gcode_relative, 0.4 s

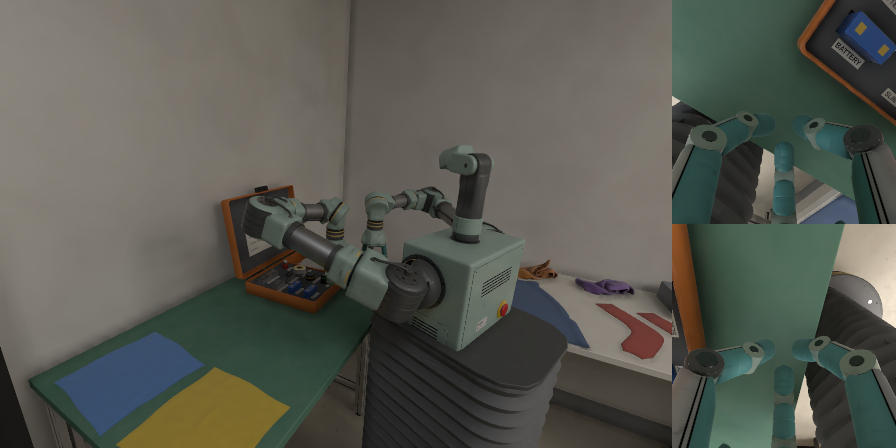R 402 -84 148, 0 -1 -100, -100 0 0, 18, tips 0 -17 147, 14 8 147, -15 8 147. L 405 100 147, 1 -1 -100, 100 -1 1, 18, tips 0 17 147, 15 -8 146, -15 -8 146. Base. Camera -321 710 622, 73 -62 -28, -64 -77 4

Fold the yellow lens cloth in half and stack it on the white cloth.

T1 G91 G1 X2.8 Y-5.5 Z-1.7 A0.4 B0.2 C0.0 S17.9
T2 G91 G1 X2.8 Y-5.5 Z-0.7 A0.4 B0.2 C0.0 S18.3
M100 (base) -9.9 15.9 2.1
